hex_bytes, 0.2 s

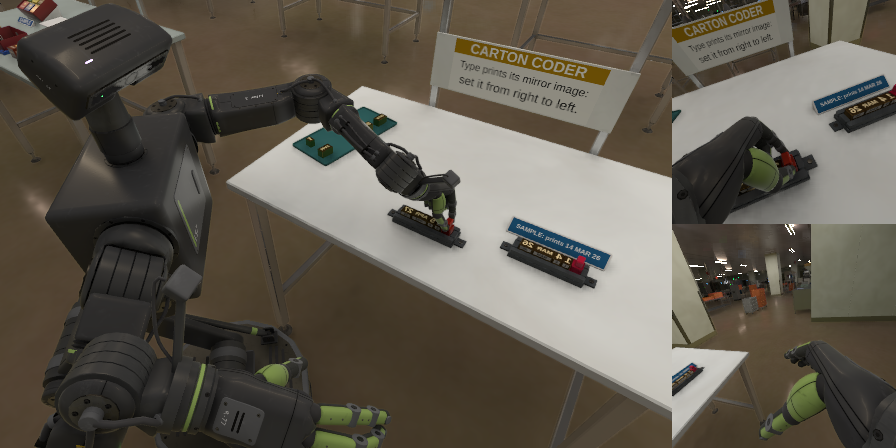R -13 441 185, 58 68 45, 74 -20 -64, 96, tips 15 -12 123, 21 106 124, 4 106 125, -13 107 122, -28 104 102. L 238 655 660, 32 92 -22, -58 1 -81, 6, tips 15 -33 124, 15 -62 126, 7 -45 62, -10 -43 56, -22 -42 51. Base. Camera 705, -2 70 71, 100 3 0

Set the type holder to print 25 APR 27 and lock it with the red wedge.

7FF7FE7FC8008008000008008008008008008008008008008008008008008008007E480C842800800800FFF800800800800800800800800800800800800800800800800800800
